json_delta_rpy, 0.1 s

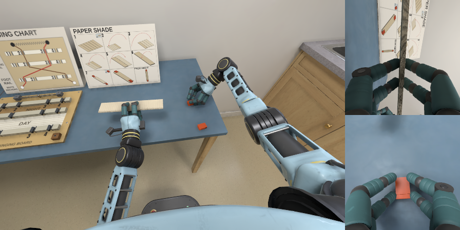R 582 -176 886, -8 63 -77, 99 14 1, 15, tips 19 -17 130, 19 14 129, -19 20 131, -19 -18 130. L 506 105 982, 100 0 0, 0 7 100, 0, tips 19 6 126, 19 -10 126, -19 -11 126, -19 4 127. Base. Camera 125 -10 1406, 58 -8 -81, -13 -99 0

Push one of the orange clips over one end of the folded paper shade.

{"right": {"grip": 0.00}}
